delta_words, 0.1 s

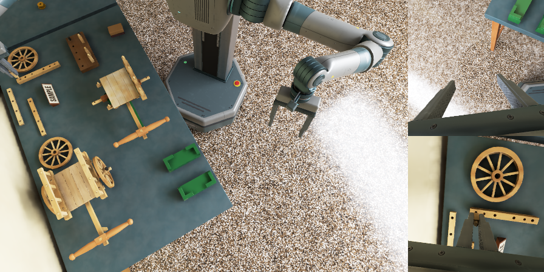R -864 1064 646, 0 100 0, 88 0 48, 12. L 292 916 330, -2 95 -30, -90 11 41, 100. Base. Camera 1136, 0 95 31, 100 0 0

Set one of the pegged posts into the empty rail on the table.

R right 1 down 7 near 1 close 12 L right 0 tipaway 0 B500500500
